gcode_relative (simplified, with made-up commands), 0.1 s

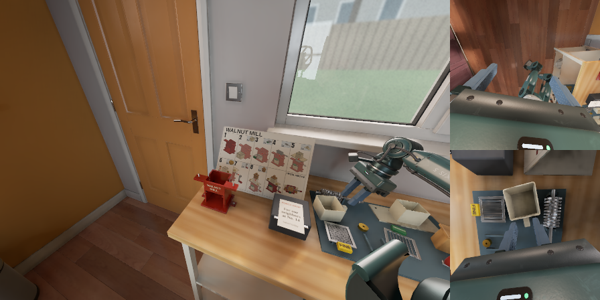R 316 -583 99, 16 29 -94, 88 -47 0, 33. L 268 469 426, 0 0 -100, 50 -87 0, 110. Base. Head -21 29. Camera 114 -33 500, 82 -32 -48, -36 -93 0

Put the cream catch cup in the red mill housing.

T1 G91 G1 X-0.1 Y0.1 Z-5.4
